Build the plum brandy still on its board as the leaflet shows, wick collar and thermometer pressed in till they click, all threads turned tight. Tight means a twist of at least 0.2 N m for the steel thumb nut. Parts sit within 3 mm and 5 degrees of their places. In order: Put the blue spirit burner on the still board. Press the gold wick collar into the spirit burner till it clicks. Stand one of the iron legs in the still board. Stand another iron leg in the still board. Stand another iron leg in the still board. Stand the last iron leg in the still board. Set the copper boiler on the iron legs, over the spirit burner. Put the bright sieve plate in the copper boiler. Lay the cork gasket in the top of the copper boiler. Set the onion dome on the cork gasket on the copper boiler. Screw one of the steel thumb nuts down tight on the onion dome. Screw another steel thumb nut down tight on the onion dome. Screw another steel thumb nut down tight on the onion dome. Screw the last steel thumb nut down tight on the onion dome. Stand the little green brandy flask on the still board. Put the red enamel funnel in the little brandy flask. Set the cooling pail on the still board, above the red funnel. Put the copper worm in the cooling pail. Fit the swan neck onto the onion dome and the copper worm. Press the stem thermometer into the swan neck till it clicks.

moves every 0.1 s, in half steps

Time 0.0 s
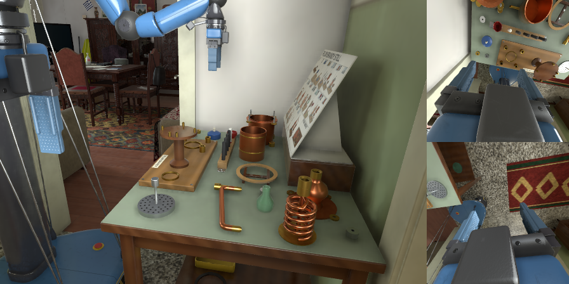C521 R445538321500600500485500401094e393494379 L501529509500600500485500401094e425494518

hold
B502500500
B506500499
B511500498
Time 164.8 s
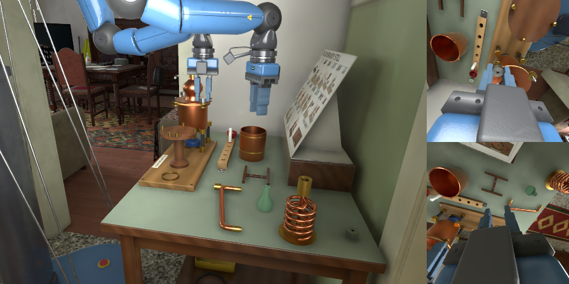C521 R530550435500600499531499405030e455482411 L492551476500600500402500517024e414505492

L500500500500602500500
L500498498500604500500
L500500498498606500500
L500498500498604500500
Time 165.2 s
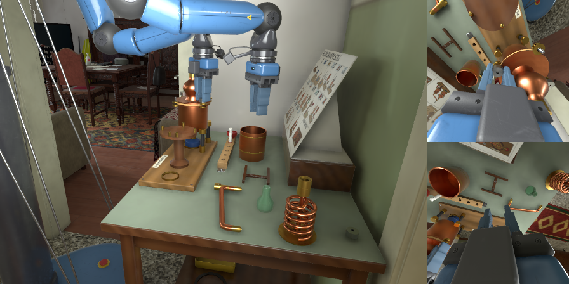C521 R530550435500600499531499405030e455482411 L492551476500600500443500582024e415505492

L500498500498604500500
L500498500500596500500
L500498500500560500500
hold
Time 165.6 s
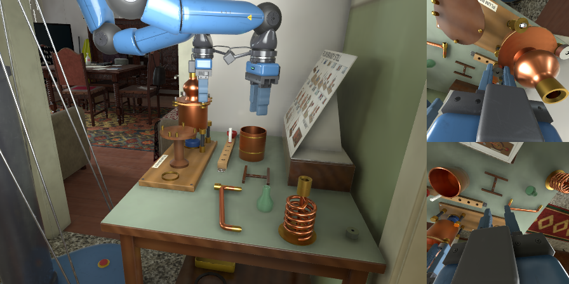C521 R530550435500600499531499405030e455482411 L492551476500600500495500600024e415505492

hold
hold
hold
hold
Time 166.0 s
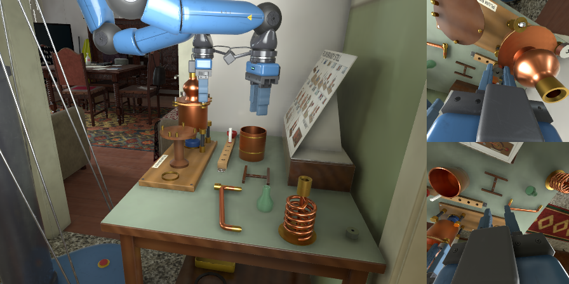C521 R530550435500600499531499405030e455482411 L492551476500600500495500600024e415505492

L498496500
hold
hold
L500496500500502500500
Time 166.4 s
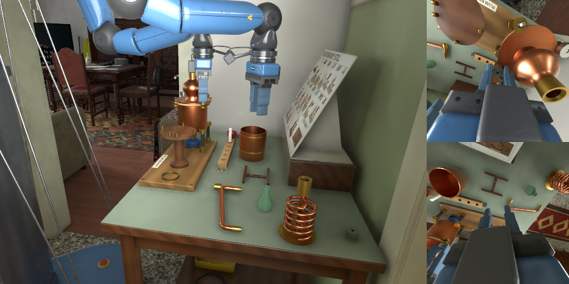C521 R531550435500600499531499405030e455482411 L492551476500600500495500600024e414505492

hold
L498496500500500500510
L498496500500500500506
hold
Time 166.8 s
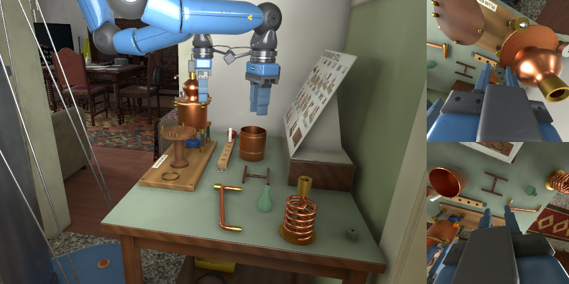C521 R530550435500600499531499405030e455482411 L492551476500600500495500600034e414505492

hold
hold
hold
L500500500500492500500
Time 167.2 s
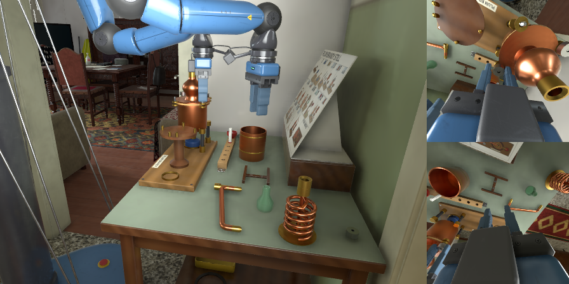C521 R530550435500600499531499405030e455482411 L492550476500600500495500600030e414505492

L500500500504456503500
L498500500508416503500
L498500500510398501500
L498500502508394499500
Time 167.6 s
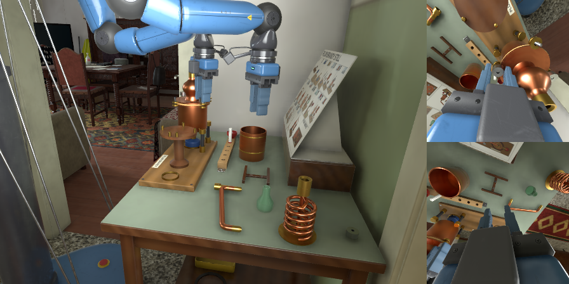C521 R530550435500600499531499405030e455482411 L491551476497600505438495578030e416505491

L500498500505392497500
L500498500503394496500
L500498502505394495500
L500500502505394495500
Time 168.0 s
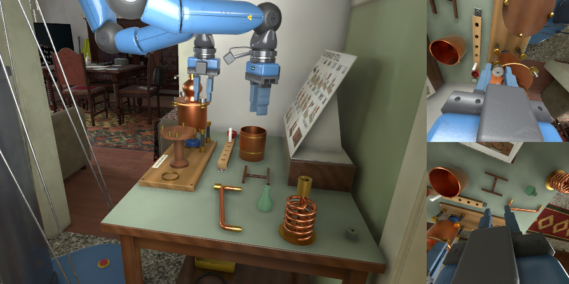C521 R530550435500600499531499405030e455482411 L492550476497600505400496508030e417504491

L500500500503394494500
L500500500503394494500
L498498500503394494500
L498498500503394494500
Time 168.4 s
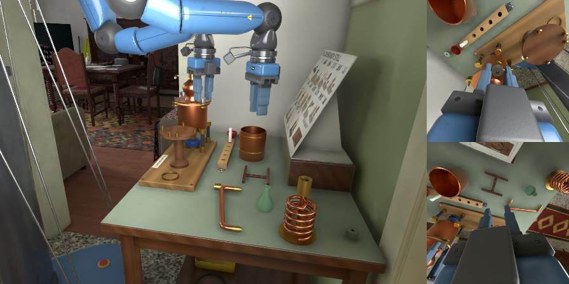C521 R530550435500600499531499405030e455482411 L491550476497600505425501434030e416505491

L500500500503394496500
L500500500505394497500
L500498500505394495500
L500500500503394494500
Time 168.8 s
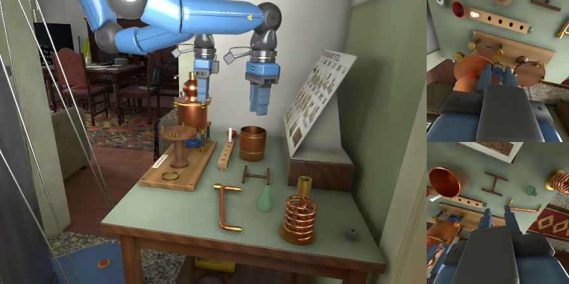C521 R530550435500600499531499405030e455482411 L492550476497600505496505400030e417504491

L500500500503394494500
L498500500505394495500
L498498500505394495500
L500500500503394494500
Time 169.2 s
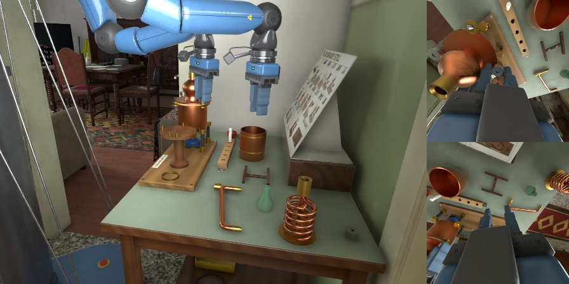C521 R530550435500600499531499405030e455482411 L491550476497600505569506428030e417504491

L500500500503394494500
L500500500503394494500
L500498500501394494500
L498498500499394494500
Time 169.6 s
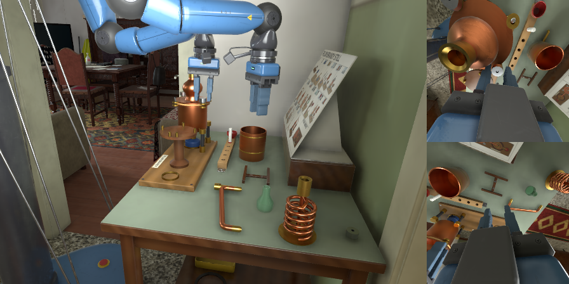C521 R530550435500600499531499405030e455482411 L492550476497600504600503500030e416504491

L498500500497394493500
L500500500495402493500
L500500500495440495500
L498500500498478498500
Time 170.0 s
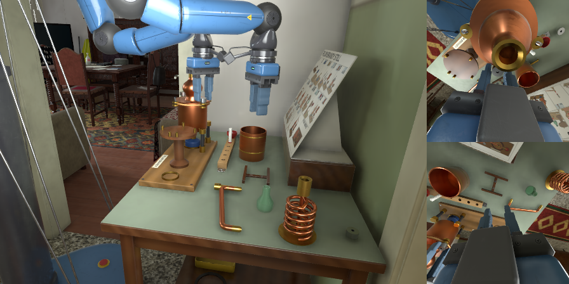C521 R530550435500600499531499405030e455482411 L491551476500600500584500554030e415505492

hold
L500498498500502500470
L500498498500502500500
L500500500
